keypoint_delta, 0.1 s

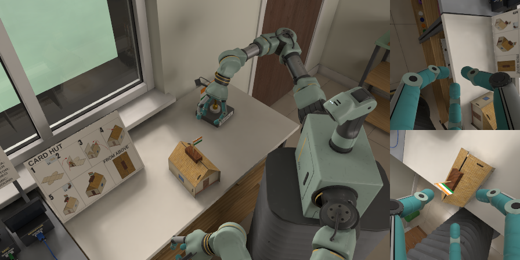R 48 940 981, -36 84 -40, 70 53 48, 71, tips 0 -44 147, 38 22 146, -37 22 147. L -50 998 443, -60 77 23, -72 -64 28, 22, tips 0 19 147, 16 -9 146, -17 -10 147. Base. Camera 1239, 0 72 69, 100 0 0

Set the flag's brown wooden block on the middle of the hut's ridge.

R502499502503503501497498497t500500500i499500500m500500500 L501499501497497501503503498t500500499i500500500m500500500 B500500500
